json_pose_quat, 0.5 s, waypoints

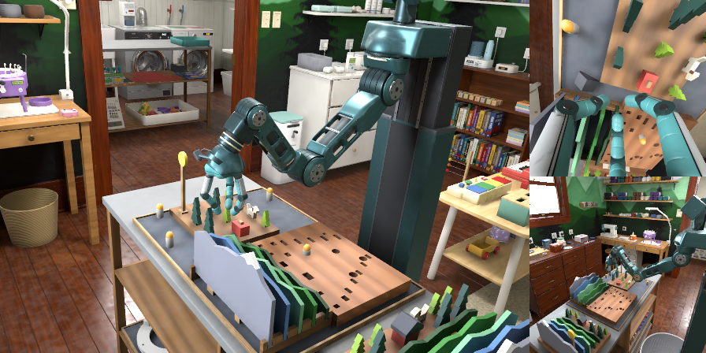R 610 14 130, -4 7 -100, -98 21 5, 27, tips 0 -23 152, 18 11 152, -19 11 153. Base. Camera 1149 875 645, -56 -74 -39, -81 58 6
{"arm": {"position": [0.610, 0.014, 0.130], "rotation": [0.006, -0.627, 0.778, 0.037], "gripper": 0.027, "thumb": [0.000, -0.023, 0.152], "index": [0.018, 0.011, 0.152], "middle": [-0.019, 0.011, 0.153]}, "base": [0.000, 0.000, 0.000]}

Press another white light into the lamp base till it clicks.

{"arm": {"position": [0.684, -0.099, 0.130], "rotation": [0.032, -0.552, 0.832, 0.047], "gripper": 0.029, "index": [0.019, 0.011, 0.153], "middle": [-0.020, 0.012, 0.153]}}
